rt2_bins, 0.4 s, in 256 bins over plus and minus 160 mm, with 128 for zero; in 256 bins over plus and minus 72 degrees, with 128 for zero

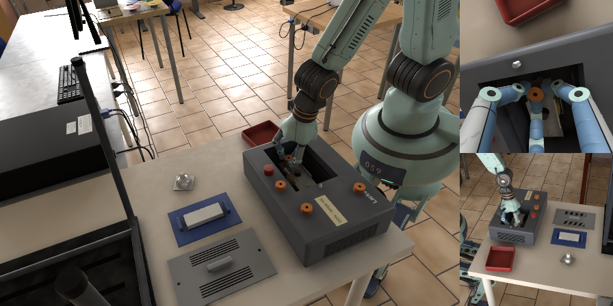R 307 -150 76, 9 -18 -98, -41 89 -21, 19, tips 0 -18 147, 15 8 146, -15 9 147. Base. Camera 825 254 664, -46 -60 -65, -74 67 -9

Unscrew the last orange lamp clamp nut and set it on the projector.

0 128 128 131 127 128 159 248 128 128 128 128 128 128 128 127 128 128 128 128
